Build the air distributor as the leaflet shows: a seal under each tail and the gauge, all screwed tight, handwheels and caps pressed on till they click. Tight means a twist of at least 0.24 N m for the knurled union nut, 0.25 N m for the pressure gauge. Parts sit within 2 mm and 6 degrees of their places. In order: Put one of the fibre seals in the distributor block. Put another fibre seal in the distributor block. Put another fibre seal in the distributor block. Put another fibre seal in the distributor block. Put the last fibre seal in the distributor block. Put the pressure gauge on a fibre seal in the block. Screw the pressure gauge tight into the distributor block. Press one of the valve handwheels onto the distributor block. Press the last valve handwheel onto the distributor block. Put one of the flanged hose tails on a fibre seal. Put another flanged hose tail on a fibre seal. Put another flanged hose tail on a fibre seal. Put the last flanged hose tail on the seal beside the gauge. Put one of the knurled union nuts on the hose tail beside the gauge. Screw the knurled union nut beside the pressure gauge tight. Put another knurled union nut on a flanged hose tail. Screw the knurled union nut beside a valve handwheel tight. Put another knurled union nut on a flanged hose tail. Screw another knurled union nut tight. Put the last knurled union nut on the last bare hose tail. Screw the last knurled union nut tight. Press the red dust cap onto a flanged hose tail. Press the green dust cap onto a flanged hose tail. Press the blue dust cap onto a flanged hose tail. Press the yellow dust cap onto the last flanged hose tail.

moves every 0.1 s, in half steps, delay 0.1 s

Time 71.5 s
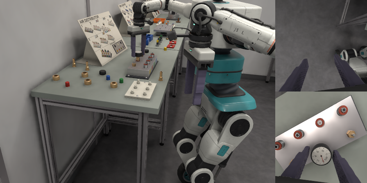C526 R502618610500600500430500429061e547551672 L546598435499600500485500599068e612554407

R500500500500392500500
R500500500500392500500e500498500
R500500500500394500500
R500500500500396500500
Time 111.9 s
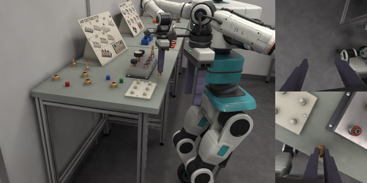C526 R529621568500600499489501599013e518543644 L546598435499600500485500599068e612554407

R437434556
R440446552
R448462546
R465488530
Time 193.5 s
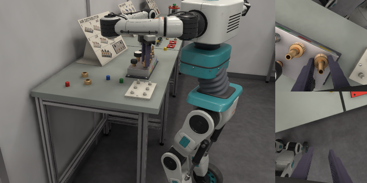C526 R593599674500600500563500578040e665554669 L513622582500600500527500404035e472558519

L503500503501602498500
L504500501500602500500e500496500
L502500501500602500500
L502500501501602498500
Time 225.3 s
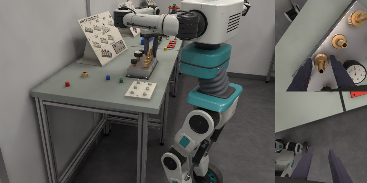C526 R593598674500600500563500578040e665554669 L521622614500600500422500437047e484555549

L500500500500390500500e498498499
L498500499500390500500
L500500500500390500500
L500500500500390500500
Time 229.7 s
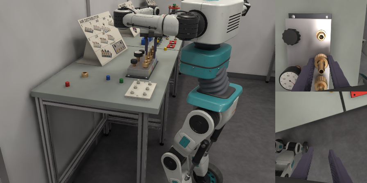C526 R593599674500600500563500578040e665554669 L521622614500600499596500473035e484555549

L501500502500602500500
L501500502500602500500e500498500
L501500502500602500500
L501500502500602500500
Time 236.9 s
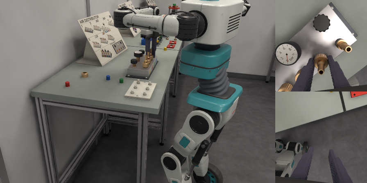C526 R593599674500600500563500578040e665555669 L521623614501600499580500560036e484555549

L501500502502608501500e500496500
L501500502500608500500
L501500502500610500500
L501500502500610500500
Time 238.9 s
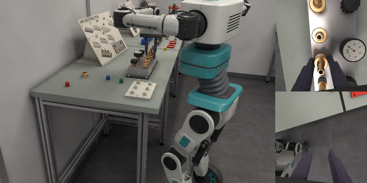C526 R593599674500600500563500578040e665554669 L521623615500600501401500516036e483555549

L500500500500500500514
L500500500500500500511
hold
hold
L500500500500496500500
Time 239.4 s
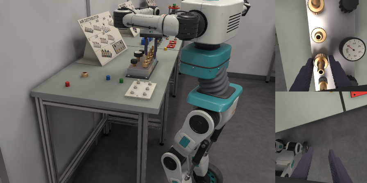C526 R593599674500600500563500578040e665554669 L521623615500600501402500517050e483555549

L500500500500464500500
L500500500500424500500e501496502
L500500500500404500500
L500500500500398500500
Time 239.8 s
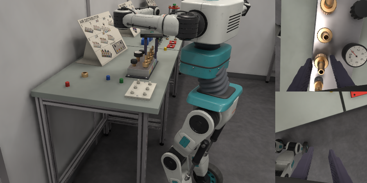C526 R593599674500600500563500578040e665554669 L521623615500600501401500489047e483555549

L500500500500398500500
L500500500500398500500e501498502
L500500500500398500500
L500500500500398500500
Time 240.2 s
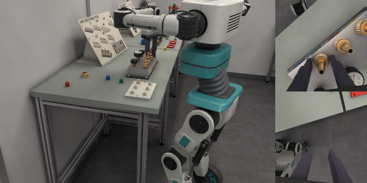C526 R593599674500600500563500578040e665554669 L521623615500600500445500417047e484555549

L500500500500398500500e499494502
L500500500500398500500
L500498500500398500500
L500500500500398500500
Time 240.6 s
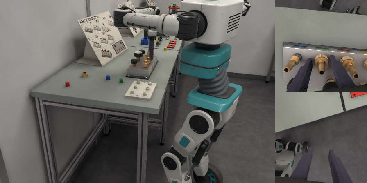C526 R593599674500600500563500578040e665554669 L521623615499600500510500400047e484555549

L500500500500398500500
L500500500500398500500e500498500
L500500500500398500500
L500500500500398500500
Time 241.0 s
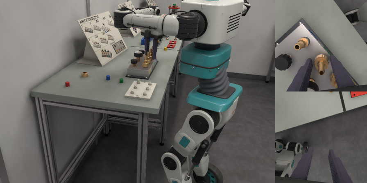C526 R593599674500600500563500578040e665554669 L521623615500600500577500436047e484555549

L501500498500398500500e501500502
L500500500501398498500
L500500500501398498500
L500500500500398500500e501498502
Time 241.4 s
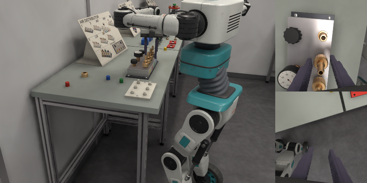C526 R593599674500600500563500578040e665554669 L521623615500600500600500508047e484555549

L500500500500398500500
L500500500500398500500
L500500500500398500500e501500502
L500500500500398500500
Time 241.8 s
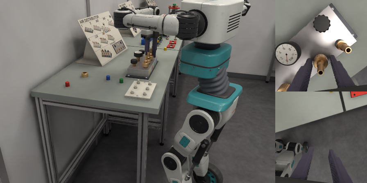C526 R593599674500600500563500578040e665554669 L521623614500600500565500576047e484556549

L500500500501398498500
L500500500501398498500e497496497
L500500500500400500500
L500500500500402500500
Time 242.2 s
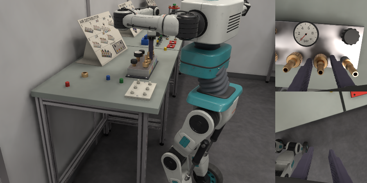C526 R593599674500600500563500578040e665554669 L521623614501600500493500600047e483555549

L500500500500432500500
hold
L500500500500496500500
L502500501500500500475
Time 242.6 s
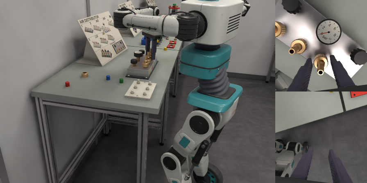C526 R593599674500600500563500578040e664555669 L521623614500600500447500585047e483556549

hold
L500500500
hold
hold
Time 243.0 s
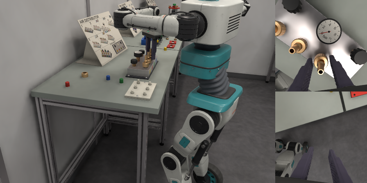C526 R593599674500600500563500578040e664555669 L521623614500600500447500585035e484556549

hold
L500500500500504500500
L500500500500536500500
L500500500500578500500
L498500499500600500500
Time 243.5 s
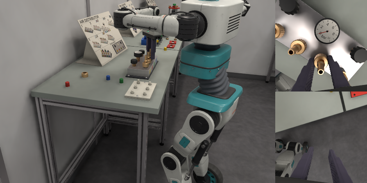C526 R593599674500600500563500578040e664555669 L521623614500600500464500593035e484556549

L498500501500606500500e500492500
L498500501500606500500
L499500502500606500500
L499500502500606500500
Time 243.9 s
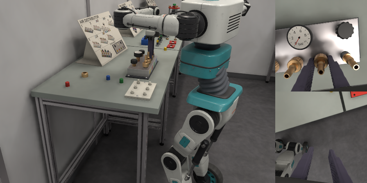C526 R593598674500600500563500578040e665554669 L521623614500600500533500594035e484555549

L499500502500606500500
L499500504500606500500e500496500
L499500504500606500500
L499500504500606500500
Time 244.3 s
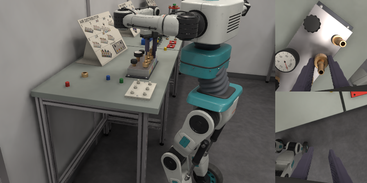C526 R593598673500600500563500578040e665554669 L521623614500600499591500542035e484556549

L501500504501606498500
L501500504501606498500e500498500
L501500504502606499500
L501500502501606498500
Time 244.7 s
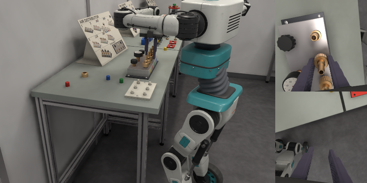C526 R593598673500600500563500578040e665554669 L521623614500600499593500463035e484555550

L503500503501606498500e501496502
L503500503500606500500
L503500503500606500500
L503500503501606498500
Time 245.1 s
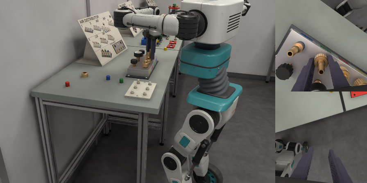C526 R593599674500600500563500578040e665554669 L521623614499600499538500408035e484555549

L504500501501606498500
L504500501501606498500e498492499
L504500501500604500500
L504500501500584500500
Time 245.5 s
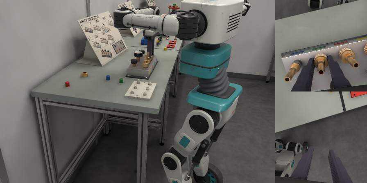C526 R593599674500600500563500578040e665554669 L521623614499600500460500408035e484555549

L502500501500560500500
L502500501498548499500
L502500499498546499500
L502500499500546500500
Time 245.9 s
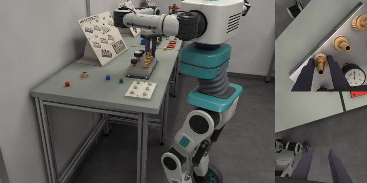C526 R593599674500600500563500578040e665554669 L521623614499600500418500443035e484555549

L502500501501546498500
L502500501500544500500
L501500502500542500500
L501500502500530500500
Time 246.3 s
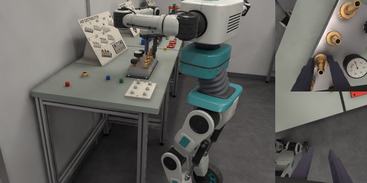C526 R593599674500600500563500578040e665554669 L521623614500600500405500469036e484555549

hold
hold
L502500501500514500500
L502500501500526500500
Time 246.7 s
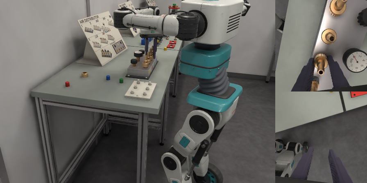C526 R593599674500600500563500578040e665554669 L521623614500600500402500482035e484555549

L500500500500498500500
hold
hold
hold
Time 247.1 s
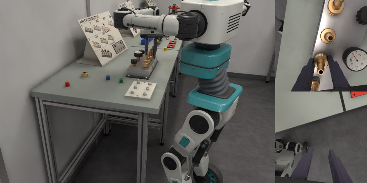C526 R593599674500600500563500578040e665554669 L521623615500600500401500485035e484556549

hold
L500500500500500500515
L500500500500500500512
hold
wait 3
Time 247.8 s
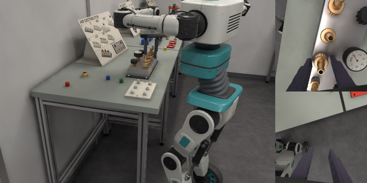C526 R593599674500600500563500578040e665554669 L521623615500600500401500485047e484556549

hold
L500486500
L500464500500498500507
L496440499500490500500
L493420496500478500500
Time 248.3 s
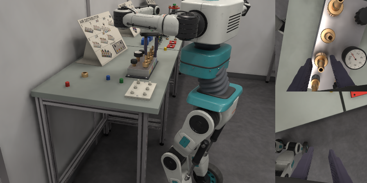C526 R593599674500600500563500578040e665554669 L521619615500600500401500484047e484554549

L474416489500468500500
L450422478500460500500e484456467
L433446471498452499500e479464455
L426474467498448499500
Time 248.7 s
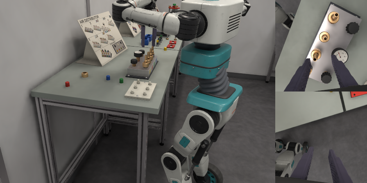C526 R593599674500600500563500578040e665554669 L515602612500600501407500462054e482545545

L421500464498444499500
L413514462499442502500
L410526459499448502500
L410532459500456500500
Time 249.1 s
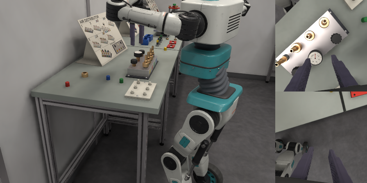C526 R593599674500600500563500578040e665554669 L498600604500600500431500427054e476544533

L407534460500460500500
L407534460499460502500e487510447
L407534460499460502500
L407534460499460502500
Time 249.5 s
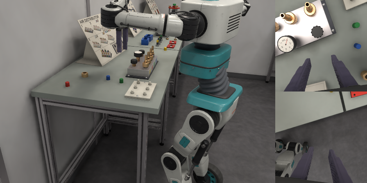C526 R593599674500600500563500578040e665554669 L477608594500600500458500409054e473548520

L408536458500460500500
L406534458500460500500
L407534460499460502500
L407534460499462502500
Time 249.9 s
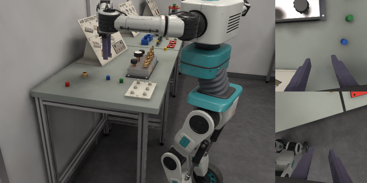C526 R593599674500600500563500578040e665554669 L457615585501600500488500401054e472552511

L409534461499462502500e499508487
L411534461499462502500
L428526468499468502500
L450518478499478502500
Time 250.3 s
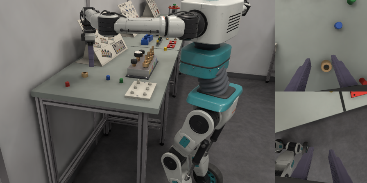C526 R593598674500600500563500578040e665554669 L437623576500600499518499402054e471555509

L472510490501488502500
hold
L498500499
L500498500
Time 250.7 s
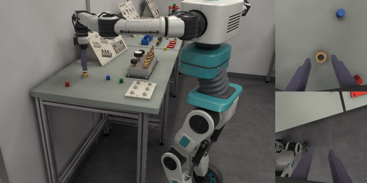C526 R593599674500600500563500578040e665554669 L430625572500600500529500404054e472557510

hold
hold
L500514500
L500530500
L499538502499500498500
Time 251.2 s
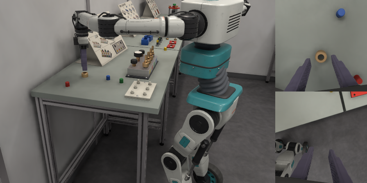C526 R593599674500600500563500578040e665554669 L430626572499600500528500404054e472557510

L499538502
L502534501
L501526498
L500514500
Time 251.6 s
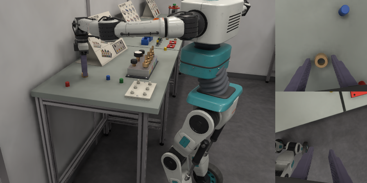C526 R593599674500600500563500578040e665554669 L430634573501600499529499404054e472561511

hold
hold
L500500500500500500468
hold
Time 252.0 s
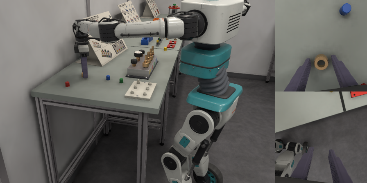C526 R593599674500600500563500578040e665554669 L430636573501600499528499404054e472562511

hold
hold
hold
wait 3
L503478503501496502500
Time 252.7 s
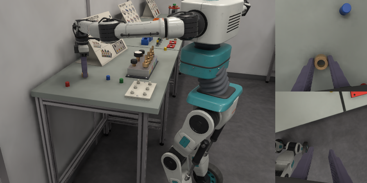C526 R593599674500600500563500578040e665554669 L430636572501600499529499404035e472562511

L511454507501490502500
L532438519502484501500e498470491
L559436535500478500500e498464501
L572444540498468499500
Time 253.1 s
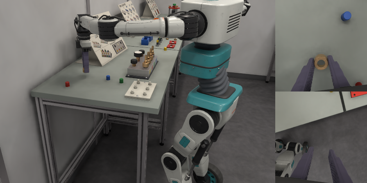C526 R593598674500600500563500578040e665554669 L433628575499600501535501406035e472558509

L575458543501456498500
L582466549501448498500
L590470551501446498500
L593472554500452500500
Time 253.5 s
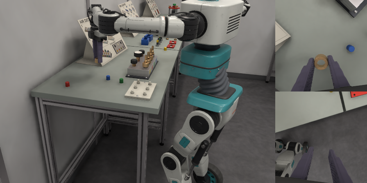C526 R593598674500600500563500578040e664555669 L450618585499600500562501422035e472553512

L593474554500458500500e507484543
L593476554501460498500e510480555
L593476554501460498500
L593476554501460498500
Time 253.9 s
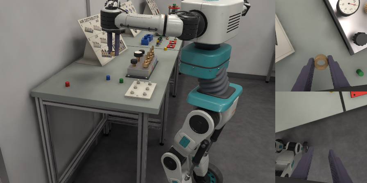C526 R593598674500600500563500578040e665554669 L470612597499600500585501447035e473550522

L593474554501460498500
L593474554500460500500
L595474555500460500500e532476567
L593474554501454498500
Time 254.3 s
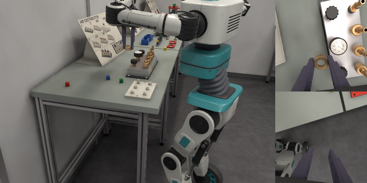C526 R593599674500600500563500578040e664554669 L490607610499600500597501475035e477547536

L591476554501450498500
L586480550500448500500
L579484546502450501500
L575488543502466499500
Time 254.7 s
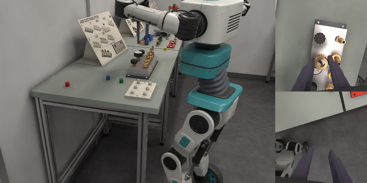C526 R593599674500600500563500578040e665554669 L510602622499600499599501512035e486543552

L570492540501486498500
L547504527500494500500
L520514512
L503512503e500502500
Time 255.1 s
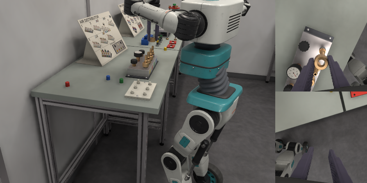C526 R593599674500600500563500578040e665554669 L524600630499600499596501528035e495542562

L500504500e499496498
hold
hold
L500514500
